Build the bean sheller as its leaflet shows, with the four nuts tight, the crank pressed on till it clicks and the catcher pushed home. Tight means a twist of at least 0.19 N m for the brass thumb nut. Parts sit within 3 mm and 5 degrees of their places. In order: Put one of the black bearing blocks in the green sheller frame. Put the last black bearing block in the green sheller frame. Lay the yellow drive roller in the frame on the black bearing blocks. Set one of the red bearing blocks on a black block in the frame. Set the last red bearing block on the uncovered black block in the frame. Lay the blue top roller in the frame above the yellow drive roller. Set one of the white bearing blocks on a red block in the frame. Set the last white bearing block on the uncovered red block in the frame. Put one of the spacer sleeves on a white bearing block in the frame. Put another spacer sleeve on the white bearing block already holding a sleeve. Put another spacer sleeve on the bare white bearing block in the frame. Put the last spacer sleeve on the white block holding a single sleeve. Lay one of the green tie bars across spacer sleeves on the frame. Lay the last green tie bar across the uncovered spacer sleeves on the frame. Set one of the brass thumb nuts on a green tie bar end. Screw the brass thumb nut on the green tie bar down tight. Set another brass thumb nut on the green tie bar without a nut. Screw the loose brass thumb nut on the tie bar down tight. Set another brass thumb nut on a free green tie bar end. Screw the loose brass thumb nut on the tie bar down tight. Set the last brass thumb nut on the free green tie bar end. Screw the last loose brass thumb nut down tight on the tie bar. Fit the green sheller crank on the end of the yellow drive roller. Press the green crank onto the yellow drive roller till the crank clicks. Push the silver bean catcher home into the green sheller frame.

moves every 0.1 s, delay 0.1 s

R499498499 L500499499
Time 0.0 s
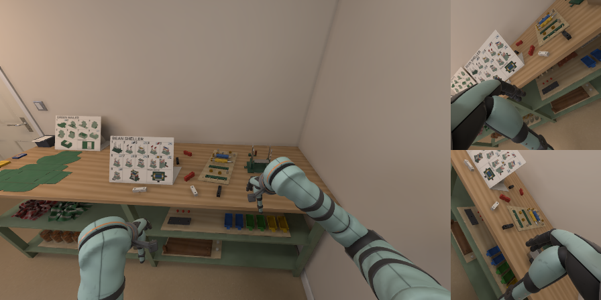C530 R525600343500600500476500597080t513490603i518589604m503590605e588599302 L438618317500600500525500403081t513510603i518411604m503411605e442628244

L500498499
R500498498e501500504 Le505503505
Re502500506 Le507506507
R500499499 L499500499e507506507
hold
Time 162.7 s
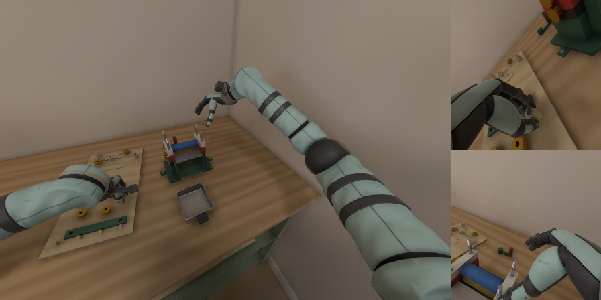C539 R482563377451584477453497588080t513489603i520590604m506589606e562556317 L423605321500600500546500411011t512473604i521448606m505451605e377563250

L512450512500507500500
L519453518500510500500i499506498
L522455522500512500500t502493498
L523456524500514500500
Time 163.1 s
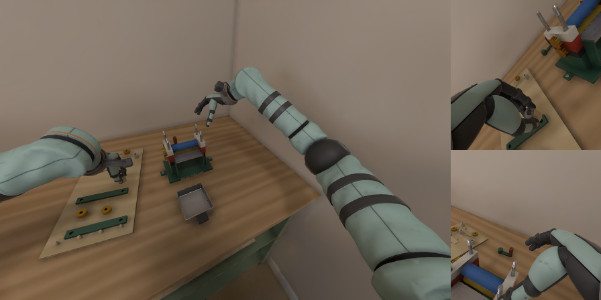C539 R482563377451584477453497588080t513489603i520590604m506589606e562556317 L427585327500600500538500407011t512473605i521448606m505451605e380553256

L525458526500514500500
L528463528500514500500t502492498m500502499e528493530
L531472532501514500500i498507498
L533481535501514500500
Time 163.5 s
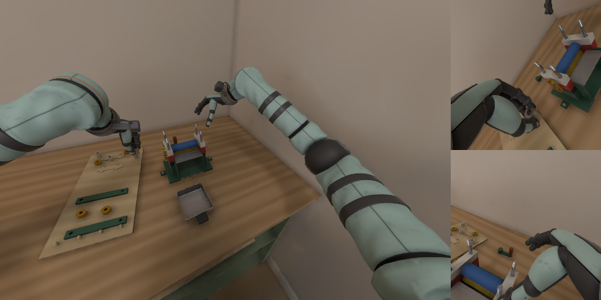C539 R482563377451584477453497588080t513489603i520590604m506589606e562556317 L438568338500600499517499402010t513473604i521448606m505451605e390547268

L533488534501513500500
L529493529501510500500
L517499517502506500500
L506502506
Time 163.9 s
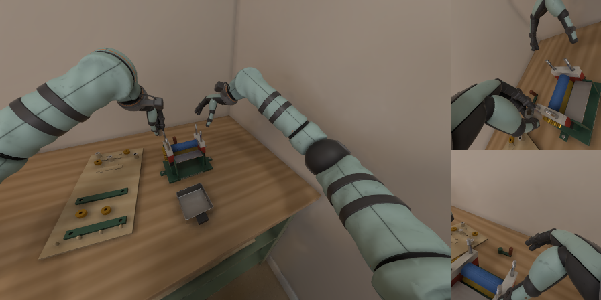C539 R482563377451584477453497588080t513489603i520590604m506589606e562556317 L452562353500600499499499400010t513473605i520448606m505452604e405546279

L500502500
hold
hold
hold
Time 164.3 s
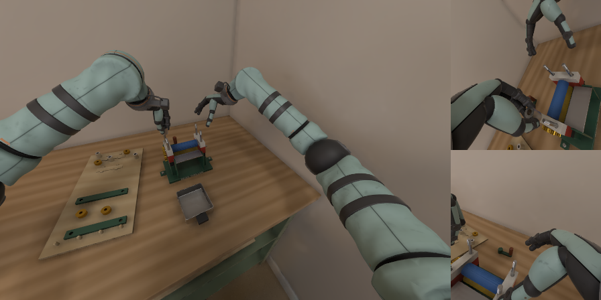C539 R482563377451584477453497588080t513489603i520590604m506589606e562556317 L453563355500600500496500400010t513473605i520448606m505452604e406547280

hold
hold
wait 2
Lm500501500
hold
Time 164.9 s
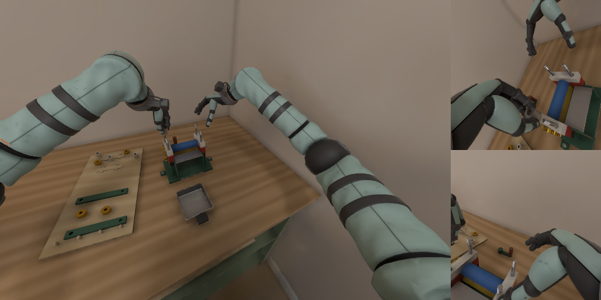C539 R482563377451584477453497588080t513489603i520590604m506589606e562556317 L453563355500600500497500400010t513473605i520448606m505452604e406547280

hold
hold
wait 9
L499499497501500496500
L498501497502500492500
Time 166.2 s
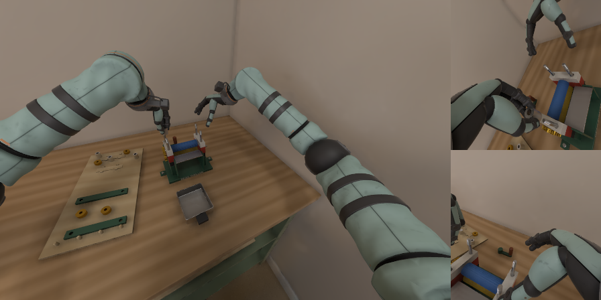C539 R482563377451584477453497588080t513489603i520590604m506589606e562556317 L453563355500600500497500400010t513473605i520448606m505452605e406547280

L497507497502500494500
L499510498
L500510499
L501508499
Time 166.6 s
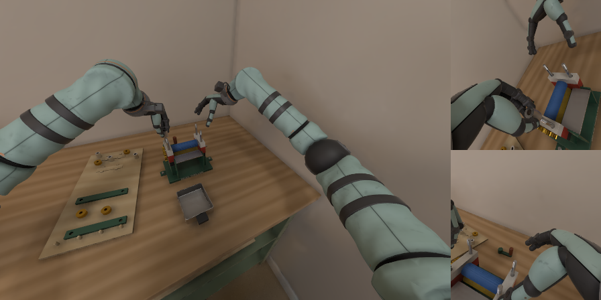C539 R482563377451584477453497588080t513489603i520590604m506589606e563556317 L453566355508600503497503400010t513473605i520448606m505452605e403551278

L501504498
hold
hold
Li499508497m501500500
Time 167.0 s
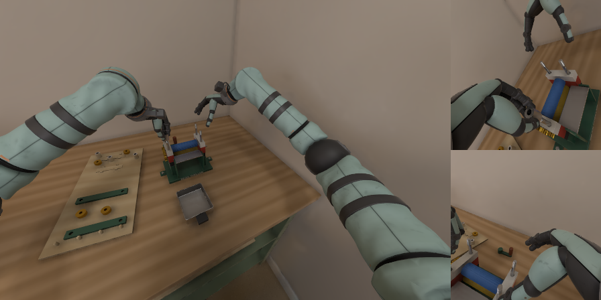C539 R482563377451584477453497588080t513489603i520590604m506589606e562556317 L453569355508600503497503400010t513473605i520448606m505452605e403553278

hold
hold
hold
hold
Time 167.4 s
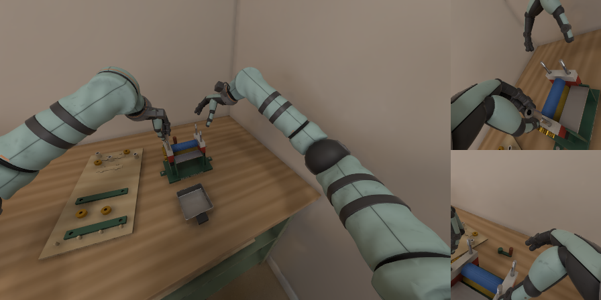C539 R482563377451584477453497588080t513489603i520590604m506589606e562556317 L453569355508600502497503400010t513473605i521449605m506451605e403553278

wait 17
Lt503492498i498507498m499501500
hold
hold
hold
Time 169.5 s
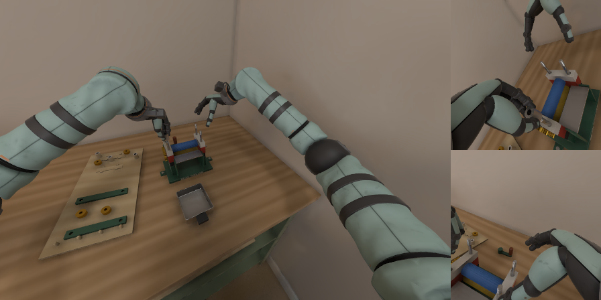C539 R482563377451584477453497588080t513489603i520590604m506589606e562556317 L453569355508600503497503400010t514473605i521448606m505451605e403553278

hold
L500501499500501502500
L500503499500501503500
L500504499500500502500
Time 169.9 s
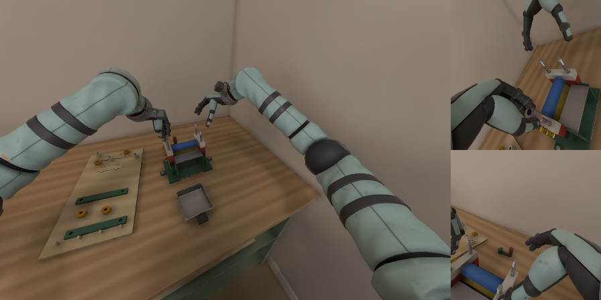C539 R482563377451584477453497588080t513489603i520590604m506589606e562556317 L453569355506600502496503400010t514473605i521448606m505452605e403553278

L501505499
L501505498
L500505498
hold
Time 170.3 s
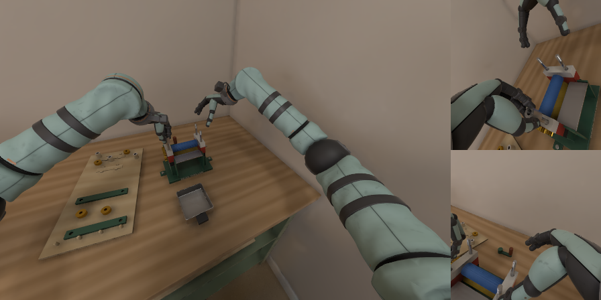C539 R482563377451584477453497588080t513489603i520590604m506589606e562556317 L453572355505600502496503400010t514473605i521448606m505452605e403554278

hold
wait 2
Lt501492497m500499500
L500499498
hold
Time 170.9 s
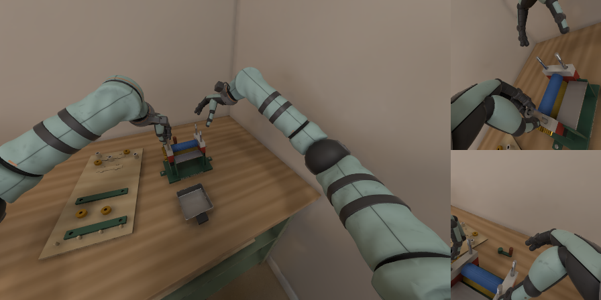C539 R482563377451584477453497588080t513489603i520590604m506589606e562556317 L453573355505600502496502400010t514473604i521448606m505451605e403554278

Lt501495499i499506498
hold
hold
Lm500502499
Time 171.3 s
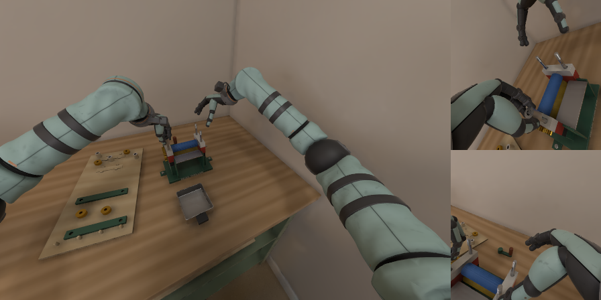C539 R482563377451584477453497588080t513489603i520590604m506589606e562556317 L453573355505600502496502400011t513473604i521449606m505451605e403555278

Lt501496499i499504499m500501499
hold
Lt501495499
Lt501494498i498505498
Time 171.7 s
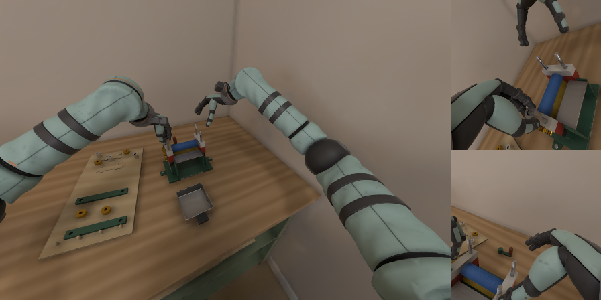C539 R482563377451584477453497588080t513489603i520590604m506589606e562556317 L453573355505600502496502400011t513474605i521449606m505451604e403555278

hold
hold
Lt501494499
Li499506499
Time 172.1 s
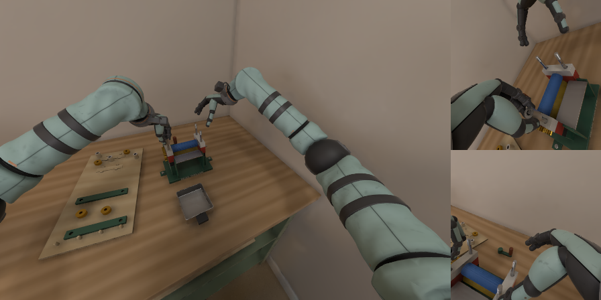C539 R482563377451584477453497588080t513489603i520590604m506589606e562556317 L453573355505600502496502400011t513473604i520448605m505451604e403555278

hold
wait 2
Lt501493498i499506498
hold
Lm500501500
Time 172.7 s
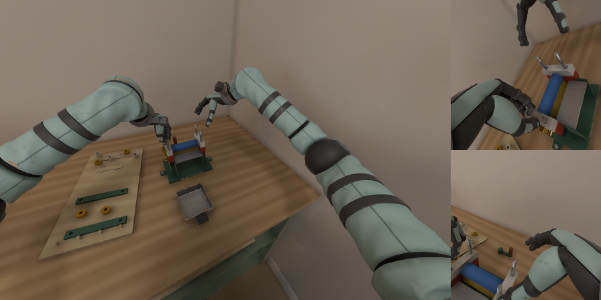C539 R482563377451584477453497588080t513489603i520590604m506589606e562556317 L453573355505600502496502400011t513473605i520448606m505451604e403555278

Li499507498
hold
L500501499t501493498
L500508499500500501500
L500514498t501492498
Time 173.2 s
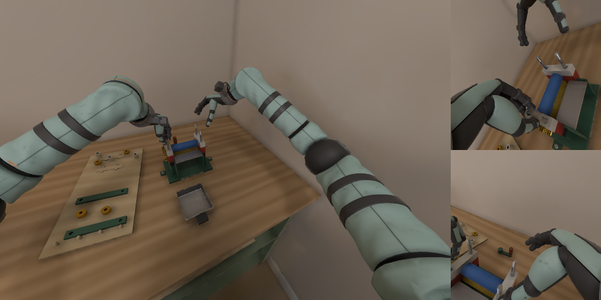C539 R482563377451584477453497588080t513489603i520590604m506589606e562556317 L453573355505600502496502400011t513473605i520449606m505451604e403555278

L500514498501500501500
L500510499
hold
hold
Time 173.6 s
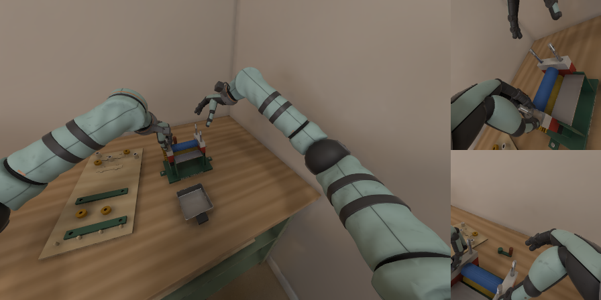C539 R482563377451584477453497588080t513489603i520590604m506589606e562556317 L453579355503600503496503400010t513473604i520448606m505451605e402558277

L500499498
hold
hold
hold
L500499499
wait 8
Rt499509502i500492502m500497500 Lt501495499i499505498
Rt499515502i500486502m500492500 Lt500498500i500502500
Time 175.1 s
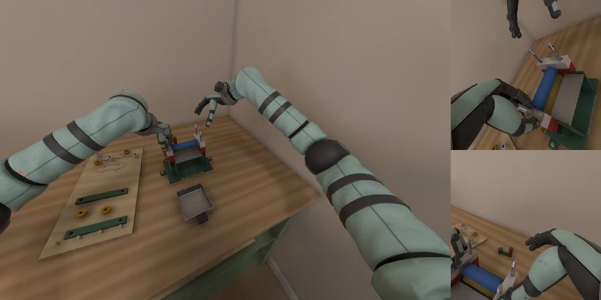C539 R482563377451584477453497588080t513489603i520590604m506589606e562556317 L453580355503600503496503400010t513473604i520448606m505451605e402559277

Rt500517501i500485501m500489500 Lt500501500i500499500m500499500
Rt500512500i500489500m500489500 Lt500501500i500498500m500498500
Rt500510500i500490500m500489500 Lt500502500i500498500m500497500
Rt500507500i500489500m500488500 Lt500502500i500497500m500497500
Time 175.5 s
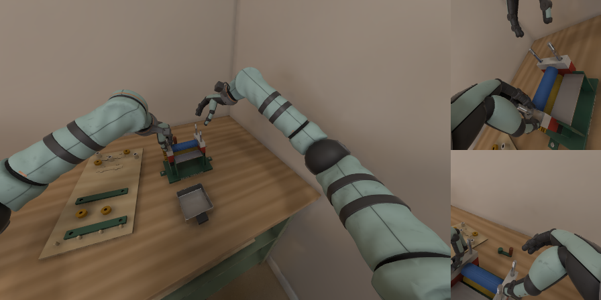C539 R482563377451584477453497588057t513506605i520574605m506579606e562556317 L453580355503600503496503400013t512474605i520447606m505451604e402559277

Rt500508500i500490500m500488500 Lt500506500i500494500m500493501
Rt500505500i500495500m500493500 Lt500507500i500493500m500491501
Rt500504500i500497500m500494500 Li500495499
Rt500500499m500499500
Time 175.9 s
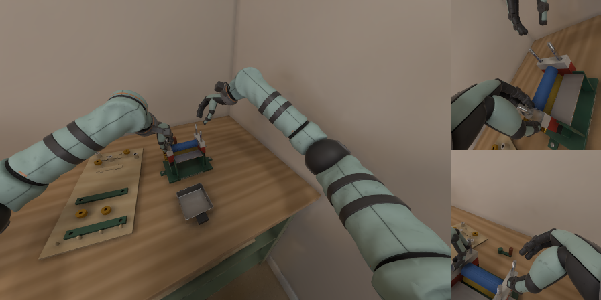C539 R482563377451584477453497588037t513514605i520563606m506565606e562556317 L453580355503600503496503400024t512479605i520442606m505444605e402559277

Rt500505499i500496499m500496499 Lm500498500
Rt500501500i500500499m500498500
R502498500500500499500t500503500i500498499m500497499 L500496499
R510498504501502496500t500499500i500502500m499500500 L500490499
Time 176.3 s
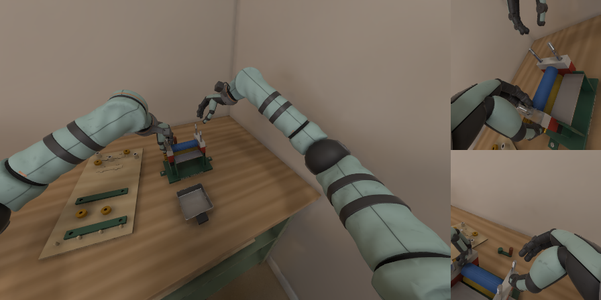C539 R482563377451584477453497588031t513517604i520560605m506562605e562556317 L453580355503600503496503400030t512482605i520439605m505440605e402559277

R518499509503505493500m500501500 L500481498
R526499514505508489500t500499500m500501500 L500472498
R530498517505509487500 L501467499
R532499518504509486500 L501470499
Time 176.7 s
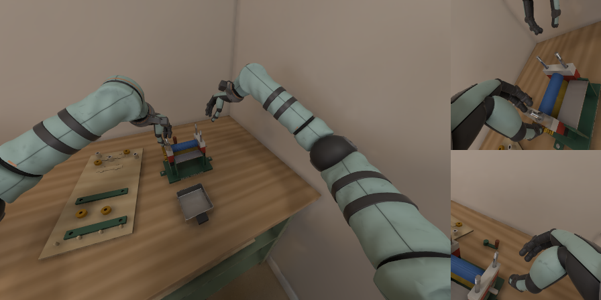C539 R491563382461591485461498592032t513517604i520562605m505562605e564553317 L453571355503600503496503400030t512482605i520439605m505439605e403554278

R532499519504509486500 L500477498
R531499519504509486500 L500486498
R531499519504510486500
R531500518504510486500
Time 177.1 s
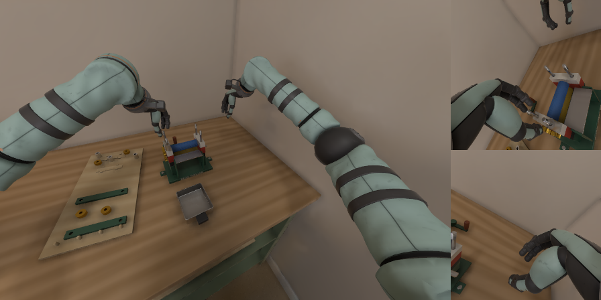C539 R505564392479598494473500596032t513517604i520562605m505562605e565547317 L453563355503600503496503400030t512482605i520439605m505439605e404548279

R529499517503509486500
R525499515502507488500
R519499511502506491500
R510499504
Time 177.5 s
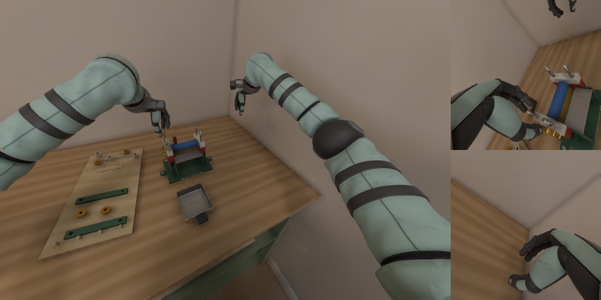C539 R518565400497600499485500599032t513517604i520562605m505562605e562543317 L453563354503600503496503400030t512482605i520439605m505439605e404548279

R503498500501501498500
hold
hold
hold
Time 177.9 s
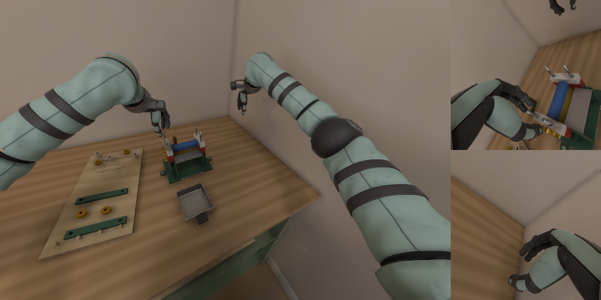C539 R520565401500600500487500599032t513517604i520562605m505562605e561542317 L453563354503600503496503400030t512482605i520439605m505439605e404548279

hold
R499499497
hold
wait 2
B500504504
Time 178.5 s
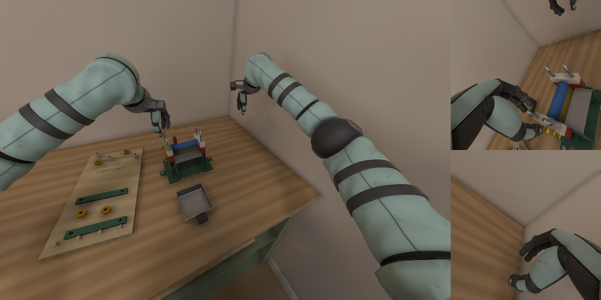C539 R519565401500600500487500599032t513517604i520562605m505562605e561542317 L453563354503600503496503400030t512482605i520439605m505439605e404548279

B501515516
B501529531
B500542544
B500552554
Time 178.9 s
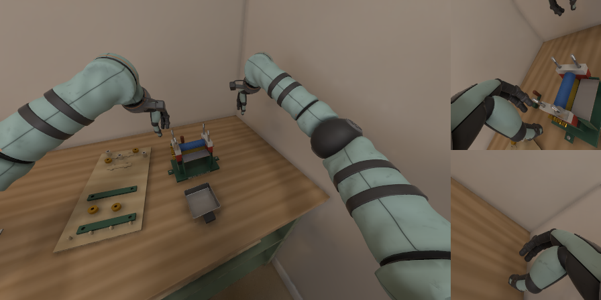C539 R518565401499600500487500599032t513517604i520562605m505562605e557542316 L452563354502600503496503400030t512482605i520439605m505439605e400548278

B500558560
B500559561
B500555558
B500548551
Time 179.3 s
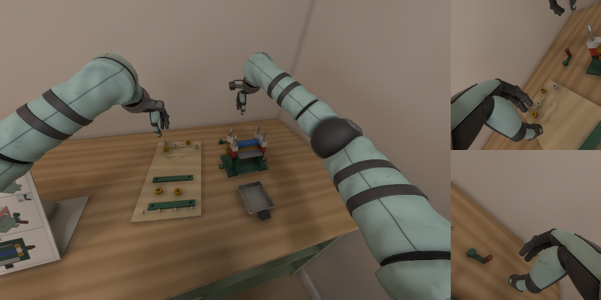C539 R519565400500600500487500599032t513517604i520562605m505562605e562542316 L453563354504600503496503400030t512482605i520439605m505439605e405548278

B500538541
L505498500 B500525527
hold
hold
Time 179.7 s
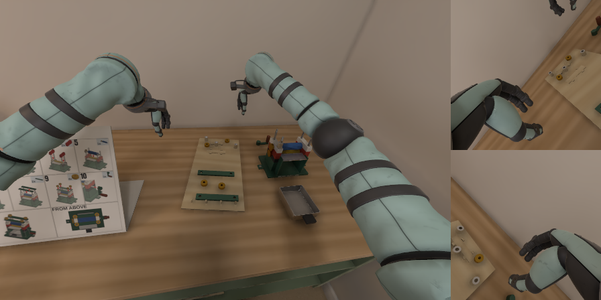C539 R520564401501600500487500599032t513517604i520562605m505562605e564542317 L454563355504600503496503400030t512482605i520439605m505439605e407548279

R508501500
hold
hold
hold
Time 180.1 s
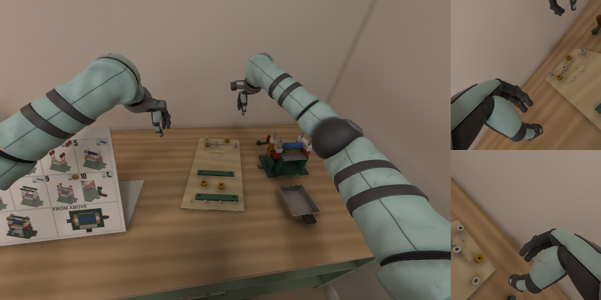C539 R519565401499600500487500599032t513517604i520562605m505562605e559542317 L453563355503600503496503400030t512482605i520439605m505439605e402548278

hold
hold
hold
hold
